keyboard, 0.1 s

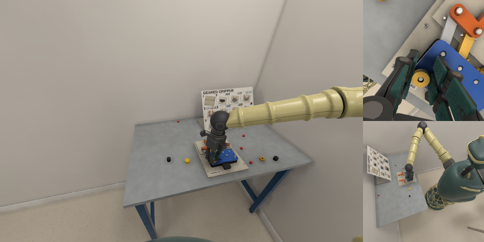R 162 516 417, -1 100 0, 81 1 58, 26. Base. Camera 577, 0 57 82, 100 0 0

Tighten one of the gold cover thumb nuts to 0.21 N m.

> d1 e6 x26
